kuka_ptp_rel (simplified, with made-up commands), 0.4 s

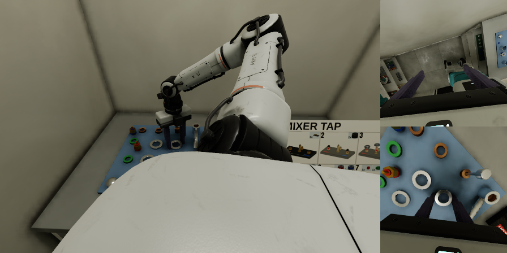R joints 35 113 -68 103 -76 57 39, 243 -597 903, 0 0 -100, -76 -65 0, 54. L joints 165 31 -119 82 -31 115 -133, 316 199 1378, 0 0 -100, 0 -100 0, 128. Torso joints 406. Base. Head -79 37. Camera 86 -86 1390, 15 -79 -60, -98 -18 0

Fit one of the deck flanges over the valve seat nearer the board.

R: PTP_REL {A1 2.47, A2 1.48, A3 0.85, A4 0.77, A5 0.46, A6 3.22, A7 -0.20}
R: GRIP(43.5)
L: PTP_REL {A1 0.03, A2 0.07, A3 0.00, A4 0.01, A5 -0.01, A6 0.03, A7 -0.03}
